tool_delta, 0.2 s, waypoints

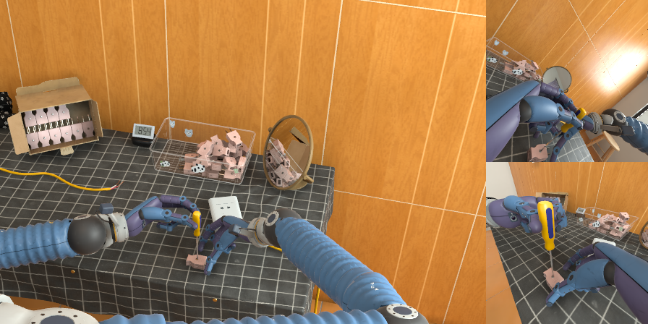R -45 1309 1239, -62 77 -17, -26 1 96, 37, tips 15 4 144, 15 78 142, 6 35 80, -9 31 70. L -73 1193 1237, 96 1 -29, -29 3 -96, 13, tips 17 -27 145, 24 -55 142, 7 -55 142, -9 -29 61. Camera 1936, 2 64 77, 100 -3 0

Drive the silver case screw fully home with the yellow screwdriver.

R500500500500500500499t500500500i500500500m500500501r500500500 L497500500487500500487t501470497i497515494m498514493r500500500
